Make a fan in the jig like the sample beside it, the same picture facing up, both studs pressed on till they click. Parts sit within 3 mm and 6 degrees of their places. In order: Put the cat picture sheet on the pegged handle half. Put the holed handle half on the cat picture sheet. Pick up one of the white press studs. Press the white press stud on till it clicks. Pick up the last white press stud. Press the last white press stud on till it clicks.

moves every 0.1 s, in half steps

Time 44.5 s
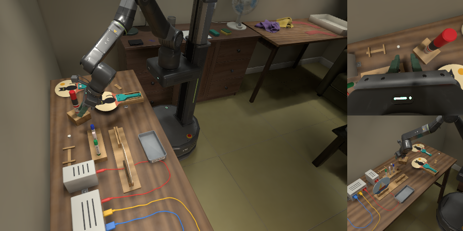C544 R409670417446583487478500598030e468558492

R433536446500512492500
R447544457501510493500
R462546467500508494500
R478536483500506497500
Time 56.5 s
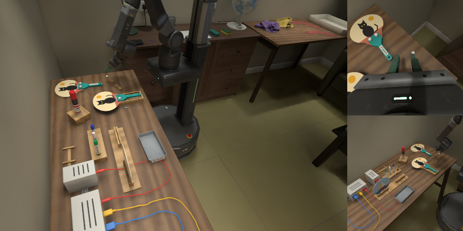C544 R414679529439576520531500595030e463541526

R480514548501514507500
R488510528501508504500
R497504511500504503500
R499500504
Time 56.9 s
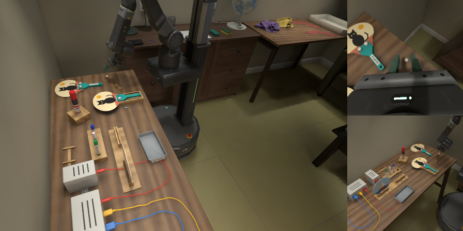C544 R411682536438574525538501593030e457544526

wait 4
R503500500
hold
R503500500
hold
hold
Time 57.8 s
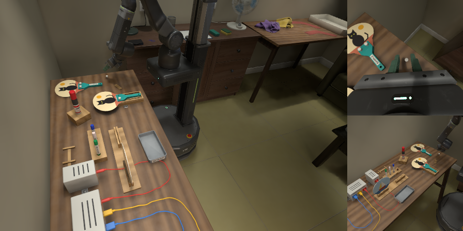C544 R411682536438574525538501593030e457544525

R500504503
R497512503
R496526504501500499500
R494534506
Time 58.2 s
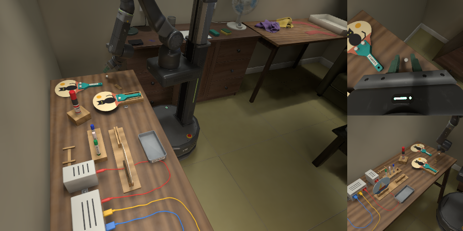C544 R410686536438574525538500593030e454547523

R491538506
R493538504
R497532503
R501522501
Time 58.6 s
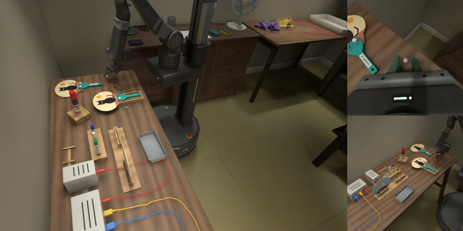C544 R409694537438574526538500593030e446555518

R501514501
R501508501
hold
hold
hold
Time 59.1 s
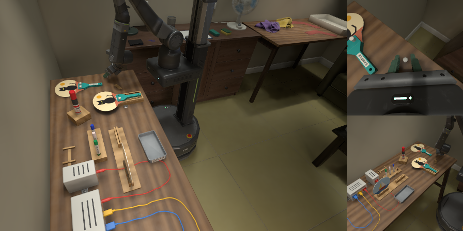C544 R409695537438574526538500593030e445557516

R501498501500500500470
hold
hold
hold
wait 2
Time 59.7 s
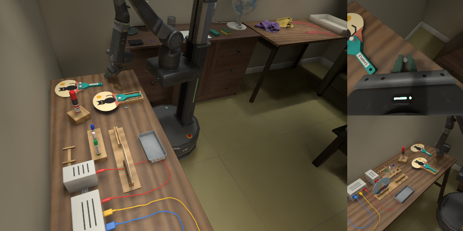C544 R409695537438574526538500593013e445557516

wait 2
R503494500
R504486496500496500500
R514474483500490500500
R524466468500484500500
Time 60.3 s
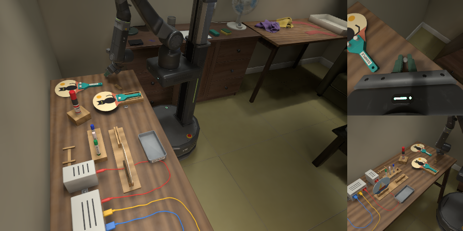C544 R410692535437574523535500594013e448554517

R537460447500476500500
R552458427500468500500
R564460414500464500500
R569468407500464500500
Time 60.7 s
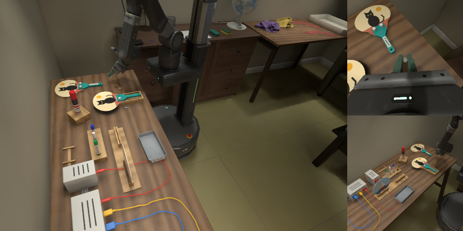C544 R420684520434574509513499599013e464546514

R572474404500464500500
R572478402497464500500
R572484402497464500500
R570490406500464500500
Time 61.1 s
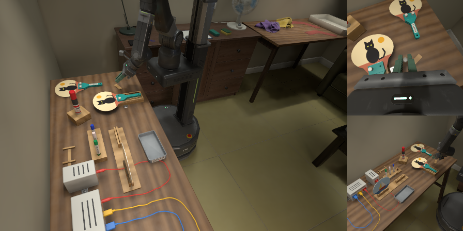C544 R436679499433574491486500599013e481541509

R562498417500466500500
R550502434499468499500
R533504456499476499500
R519504476499486499500
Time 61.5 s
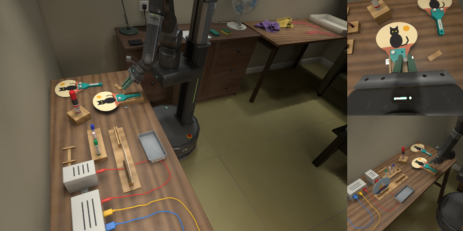C544 R447679484437574476464499593013e490541504

R507504490
R501500499500498500500
hold
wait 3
R499500501
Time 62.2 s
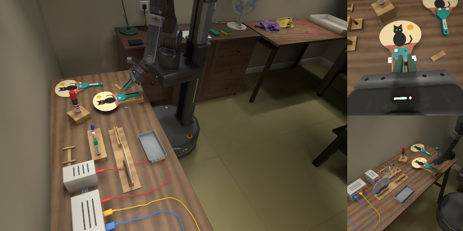C544 R448680483438574474461500592013e491542504

R497500503
hold
hold
hold
R496500499
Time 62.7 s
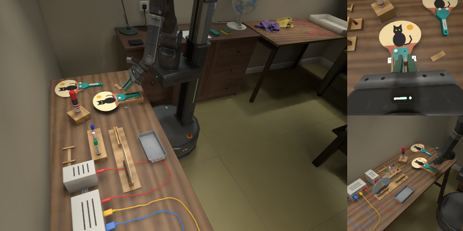C544 R448680483438574474461500592013e491542504

R487502496
R476504493
R469506488
R468510487
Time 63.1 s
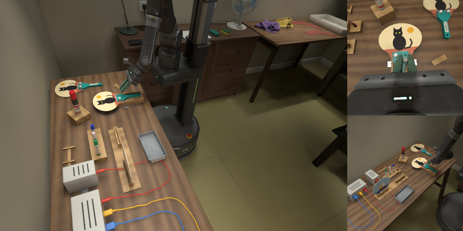C544 R443681481438574474461500592013e487543503

R470512490
R483514494
R493514499
R499514501
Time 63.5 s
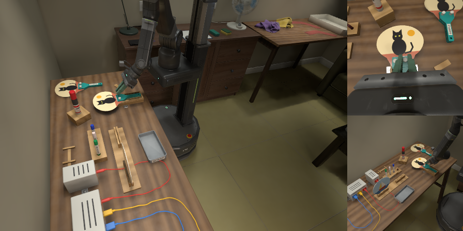C544 R439684479438574474461500592013e484546500

R501512501
R501508501
hold
R500500503
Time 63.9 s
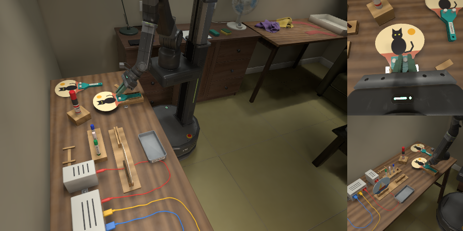C544 R439686479438574474461500592013e483548497

R500500503
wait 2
R500502503
R500504503
R500510500
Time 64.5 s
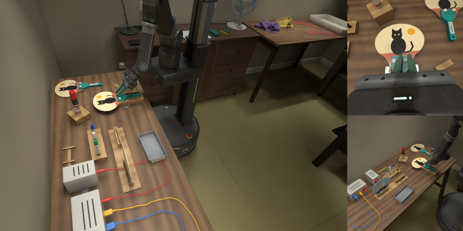C544 R439686479438574474461500592013e483549496

R500516500
R500522500
R499526501500500497500
R499528501
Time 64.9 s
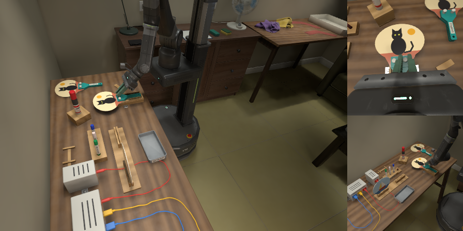C544 R439687479436572473462501592013e483550494

R499530501
hold
hold
R499522501
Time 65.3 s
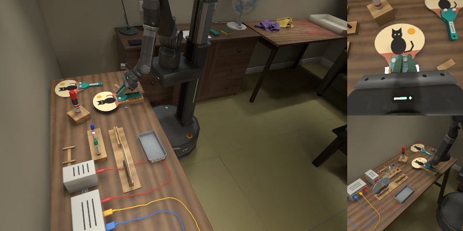C544 R439687479436572473461500592013e483551493

R499516501
R499508501
R499500501
R500496503
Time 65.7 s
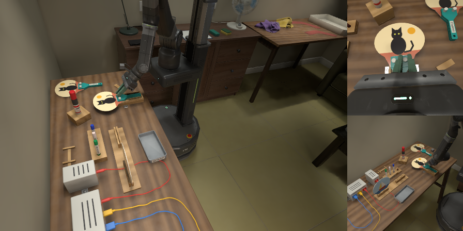C544 R439687479438574474461500592013e483550495

R500492503501500499510
R501494501500500500509
hold
R501498501
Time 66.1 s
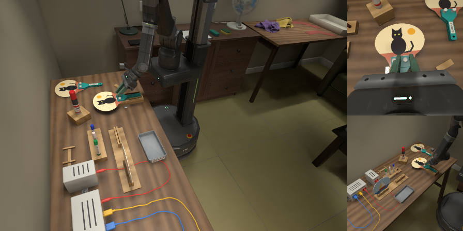C544 R439686479438574474461500592022e483549496

hold
R500492503
R500482503
R503464503
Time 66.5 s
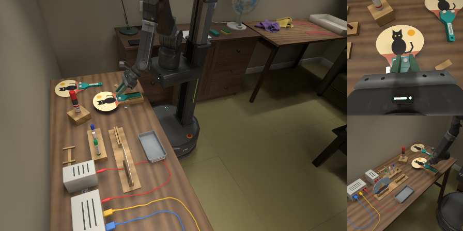C544 R439684479438574474461500592022e484547498

R510448504500500500538
R523436512
R537428517
R549426522
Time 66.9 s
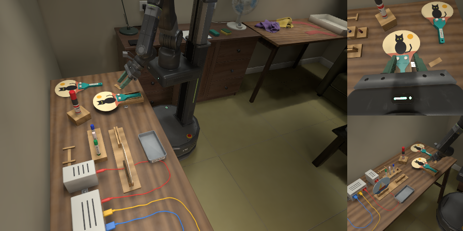C544 R445669481438574474462500592058e490536515

R551430523
R539446517
R524466513
R511486506
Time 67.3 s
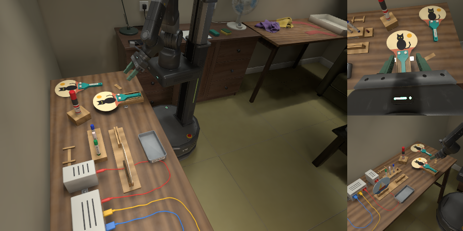C544 R453659485438574474461500592060e499528533

hold
R500500500
hold
hold
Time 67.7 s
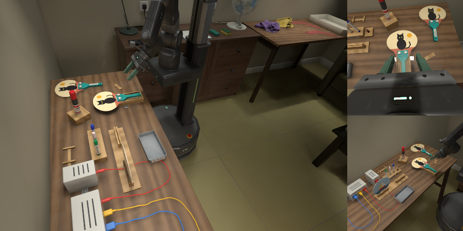C544 R453659485438574474461500592060e499528534

hold
hold
hold
hold
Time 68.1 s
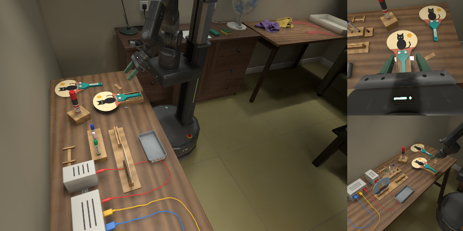C544 R453659485438574474461500592060e499528534

done
